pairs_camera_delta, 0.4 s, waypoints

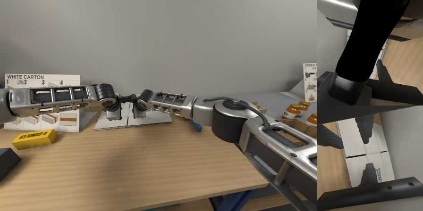R -135 28 629, -43 25 87, -9 -97 24, 0. L -194 37 572, -9 34 93, 10 94 -34, 39. Base. Camera 428, 0 -86 -50

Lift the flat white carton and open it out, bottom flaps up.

R: position x=-5 y=+50 z=+28 rotation rx=+0.0 ry=-0.4 rz=-0.3 | L: position x=-9 y=+38 z=+23 rotation rx=+0.0 ry=-0.7 rz=-0.4 | base forward=+0 left=+0 turn_left=+0.0
